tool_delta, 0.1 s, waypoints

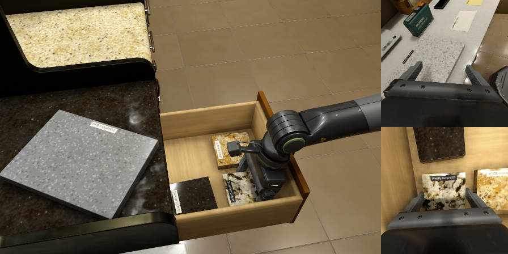R 126 664 384, -26 97 -4, -17 0 99, 101. L 20 462 -329, -60 62 50, 78 30 56, 110. Camera 683, -1 75 66, 100 2 0

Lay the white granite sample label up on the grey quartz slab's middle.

R517505453500500500490 L501500500500500500500
